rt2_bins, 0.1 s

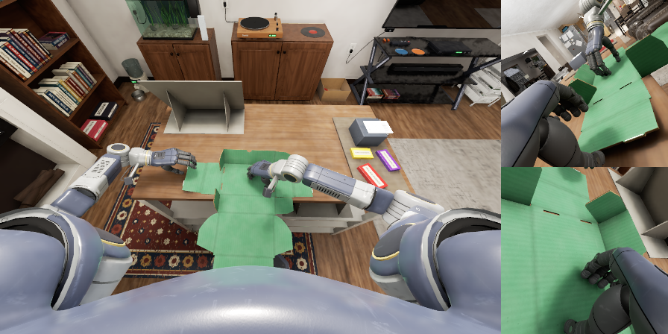R 386 -33 837, 0 0 -100, 61 79 0, 61, tips 15 9 124, 21 84 125, 4 84 125, -13 85 122, -28 87 109. L 430 270 868, 6 -51 -86, -11 85 -52, 59, tips 16 -10 124, 21 -84 125, 4 -85 126, -12 -85 122, -27 -85 110. Base. Head 0 60. Camera 71 2 1484, 51 0 -86, 0 -100 0

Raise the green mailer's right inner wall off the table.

0 128 128 128 128 128 128 100 128 128 128 128 128 128 128 128 128 128 128 128 128 128 128 129 120 126 128 128 128 97 128 128 128 128 128 128 128 128 128 128 128 128 128 128 128 128 128 128 128 128
